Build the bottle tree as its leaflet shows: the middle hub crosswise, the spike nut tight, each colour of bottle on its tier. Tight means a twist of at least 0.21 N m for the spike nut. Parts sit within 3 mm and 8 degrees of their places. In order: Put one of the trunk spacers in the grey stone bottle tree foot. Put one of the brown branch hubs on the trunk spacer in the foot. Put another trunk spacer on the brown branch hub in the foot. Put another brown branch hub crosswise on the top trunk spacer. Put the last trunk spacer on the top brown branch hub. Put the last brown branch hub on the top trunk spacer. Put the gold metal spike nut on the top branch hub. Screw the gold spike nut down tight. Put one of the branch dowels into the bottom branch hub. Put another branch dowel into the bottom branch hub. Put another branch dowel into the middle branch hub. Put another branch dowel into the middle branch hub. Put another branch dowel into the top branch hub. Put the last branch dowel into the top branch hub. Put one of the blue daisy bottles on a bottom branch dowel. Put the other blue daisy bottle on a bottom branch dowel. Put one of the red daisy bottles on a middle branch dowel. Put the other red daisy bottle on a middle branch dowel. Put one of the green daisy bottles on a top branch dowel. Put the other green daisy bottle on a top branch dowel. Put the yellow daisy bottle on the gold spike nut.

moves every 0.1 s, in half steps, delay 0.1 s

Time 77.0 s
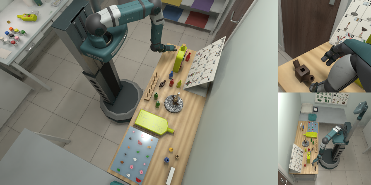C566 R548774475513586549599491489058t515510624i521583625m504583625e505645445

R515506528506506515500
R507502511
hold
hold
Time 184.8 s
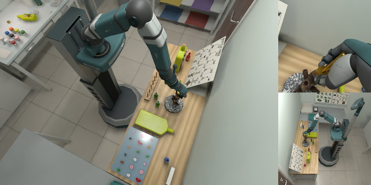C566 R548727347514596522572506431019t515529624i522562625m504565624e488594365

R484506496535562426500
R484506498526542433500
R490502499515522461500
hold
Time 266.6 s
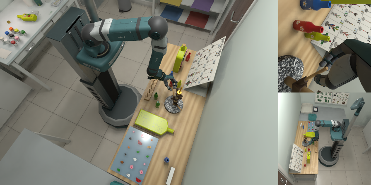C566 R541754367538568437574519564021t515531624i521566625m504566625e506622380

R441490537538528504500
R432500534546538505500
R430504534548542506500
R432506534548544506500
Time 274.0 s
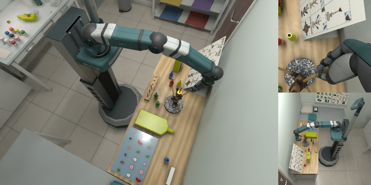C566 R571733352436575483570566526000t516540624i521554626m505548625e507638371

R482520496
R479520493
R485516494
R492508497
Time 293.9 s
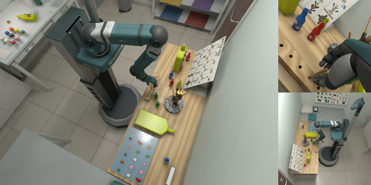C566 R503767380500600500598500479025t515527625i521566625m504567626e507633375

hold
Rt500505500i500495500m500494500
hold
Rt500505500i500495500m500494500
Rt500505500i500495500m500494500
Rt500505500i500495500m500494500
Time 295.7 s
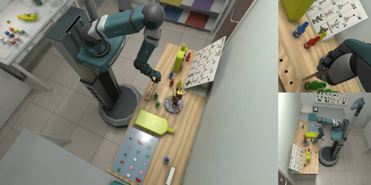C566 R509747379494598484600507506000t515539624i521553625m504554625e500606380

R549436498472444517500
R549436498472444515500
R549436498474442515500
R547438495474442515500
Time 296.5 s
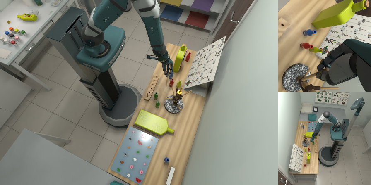C566 R530720376507582443559543569000t515539624i521553625m504554625e481581387

R533460490482450512500
R526478485487464509500
R517498478491480505500
R511506479496492504500
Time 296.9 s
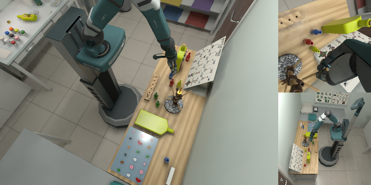C566 R538711374522575438528557578000t515539624i521553625m504554625e478578388

hold
hold
hold
R502506496498496500500
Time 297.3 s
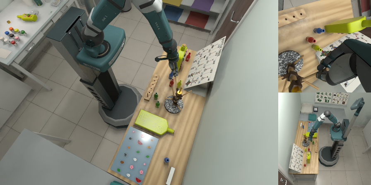C566 R540712371523574437524558578000t515539624i521553625m504554625e479579387

R505512493498494502500t501502500m500498499
R505512493
R505510495
R504506496
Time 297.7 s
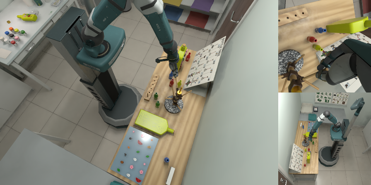C566 R540714370524574437521559578000t516539624i521553625m504553625e481580386

R504506498
R504506498
R502506498
R503508494
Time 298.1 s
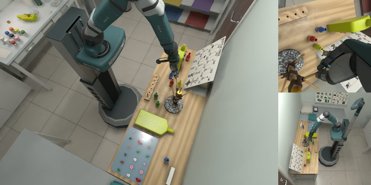C566 R541715370524574437522559577000t516539624i521553625m504553625e482582386

R501512490
R501514488500502498500
R502514486500504496500
R504516484
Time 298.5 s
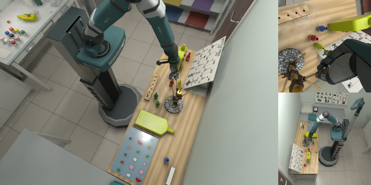C566 R542717368524573436522560577000t516539624i521553625m504553625e484583385

R504518482500502498500
R503512488500502498500
R501504494
Rt498502499
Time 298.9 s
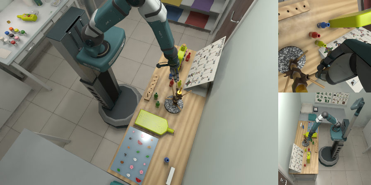C566 R542720365524573436525559576000t516539624i521553625m504553625e486585383

hold
R500500500
R500496504
R499490510500498500500
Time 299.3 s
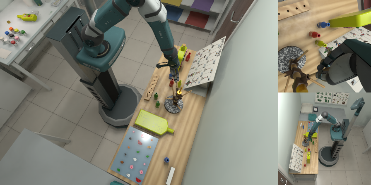C566 R542720365524573436525559576000t516539624i521553625m504553625e486585383

R497488512
R497490510500498500500
R497494506500498500500
hold
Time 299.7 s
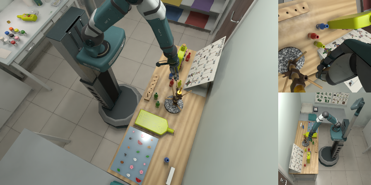C566 R542718367524573436524559577000t516539624i521553625m504553625e484584384

hold
hold
R500500500500502498500
R498502500500504496500
R498502500500504496500
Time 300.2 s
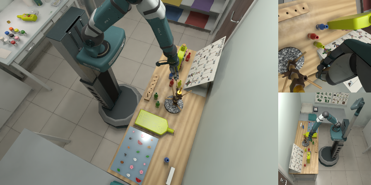C566 R542718367525573436525559577000t516539624i521553625m504553625e484584384

hold
hold
R499502494
R497504490500498502500
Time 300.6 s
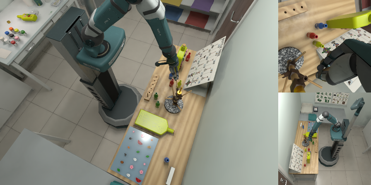C566 R542718367525573436527558577000t516539624i521553625m504553625e484584384

R499506490
R503506494
R504506496500500500500
R504506498
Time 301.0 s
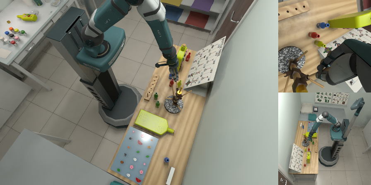C566 R542719366525572436526559576000t516539624i521553625m504553625e485584383

R504506498
R504504498
R502506496500502500500
R501506494500502498500
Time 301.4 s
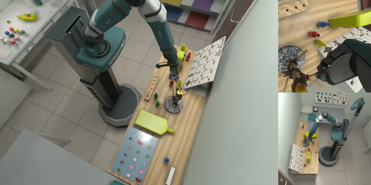C566 R543720365525572436526559576000t516539624i521553625m504553625e486586383

R501508492500502498500
R501508490500502498500
R501506492
hold
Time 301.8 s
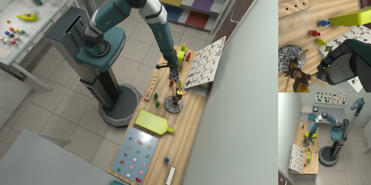C566 R543722364524572435528559576000t515539624i521553625m504553625e487587382

hold
R497494506
R497488512500498500500
R496484516500496500500
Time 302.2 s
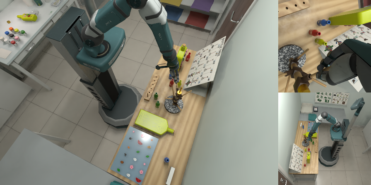C566 R542722364525572435528559576000t515539624i521553625m504553625e487586382

R496484514500496500500
R497490508
hold
hold
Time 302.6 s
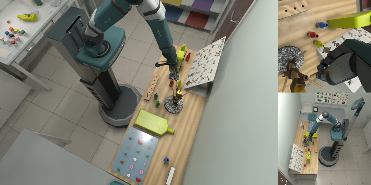C566 R542719367526572436526559576000t515539624i521553625m504553625e484584384

hold
R500502496502504502500
R499504490502506504500t501503500m500499500
R499504492502504504500
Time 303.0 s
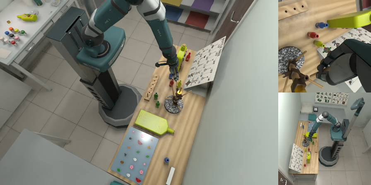C566 R542719366524573436527559576000t515539624i521553625m504553625e485584384

hold
hold
R497500494498496500500
R495502489498494502500
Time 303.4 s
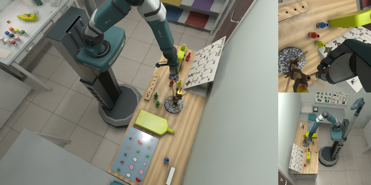C566 R542720366523573436527559576000t515539624i521554625m504553625e485585383

R497504490498496504500
R501506494498496502500
R504508496
R504506496
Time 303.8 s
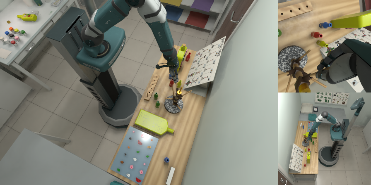C566 R541721364524572435523560576000t515539624i521554625m504553625e485585382

R504506496500500502500
R504506498
R504506498500498502500
R502506496
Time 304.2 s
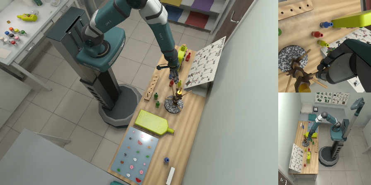C566 R542722363524573435523561576000t515539624i521554625m504553625e487587382

R503508494500496504500
R503508492500494504500
R501506494
hold
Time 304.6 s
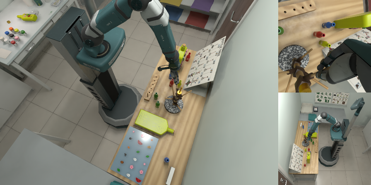C566 R543724362524573435519562576000t515539624i521554625m504553625e488588381

R498500500500500500500
hold
R500498502
R499492506500498500500
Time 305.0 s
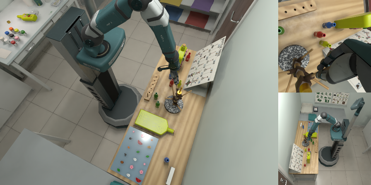C566 R543724362524573435519562576000t515539624i521554625m504553625e488589381

R497486512
R496484516500496500500
R496486514
R499492508
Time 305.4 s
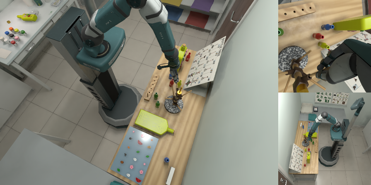C566 R542721364525573436517562577000t515539624i521554625m504553625e487587382

hold
hold
R498498498500502500500
R496498496500506498500
R495498495500508496500
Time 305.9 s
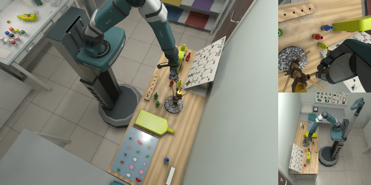C566 R542720365525573436517562577000t515539624i521554625m504553625e486586383

R495500495500508496500
R496502496500506496500
R500502496
R502504496
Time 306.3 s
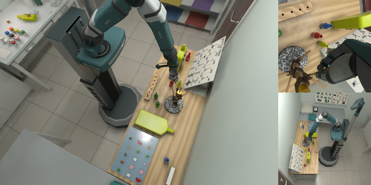C566 R541720364524573435523560576000t515539624i521554625m504553625e485585382

R504506498
R506506499
R506506499
R504506498500498502500
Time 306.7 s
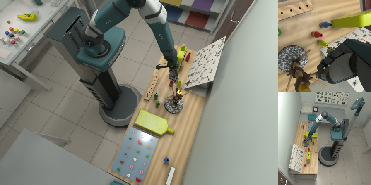C566 R542721363524572435523560576000t515539624i521554625m504553625e486586382

R502506496
R503506494500498502500
R501508494500496504500
R501510490497492506500
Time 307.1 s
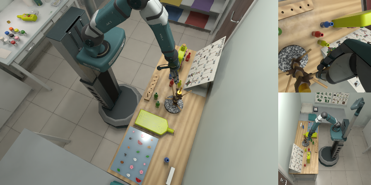C566 R543723363524573435522561576000t515539624i521554625m504553625e487588381

R502514486497492506500
R504516484497492508500
R504516484499492508500
R501510490
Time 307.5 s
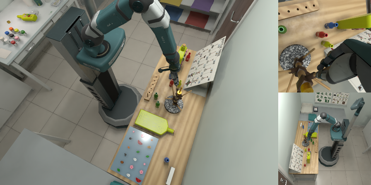C566 R543725360524573436514563576000t515539624i521554625m504553625e489590380

hold
R498500498500500500500
hold
Rt500502499i500499500
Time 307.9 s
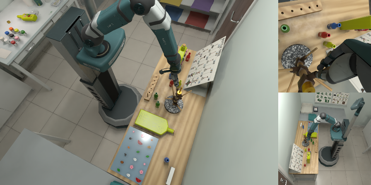C566 R543727359524573436512564576000t516539624i521554625m504553625e490591379

Rt500501500m500499500
Rt500499500i500501500m500501500
Rt500497500i500503500m500503500
Rt500495500i500505500m500505500
Rt500488500i500514500m500510500
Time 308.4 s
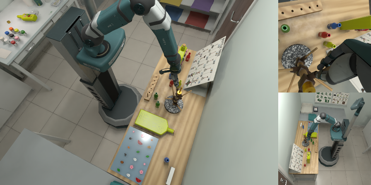C566 R543727359524573436512564576003t515537624i521556625m504555625e490591379

R500500500i500511500m500513500
Rm500509500
Rm500504500
hold
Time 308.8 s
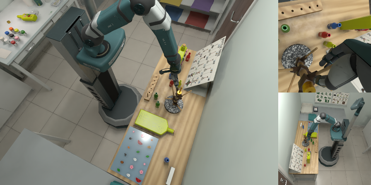C566 R543727359524573436512564576026t515527624i522567625m504568625e490592379

Rm500499500
R500500500
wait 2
R496482518500496500500t500502500m500499500
R492462535500492500500t500506499i499498500m500498500
R488452547500490500500t500503499i499500500m500499499
R483456546t500499500i500499500m500501500
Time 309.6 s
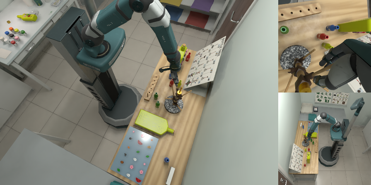C566 R543723362526573436509564577023t515528624i521567625m504566625e488588381

R466490536505512495500m500501500
R445528522509534491500
R435552508514550487500
R434560500518560486500
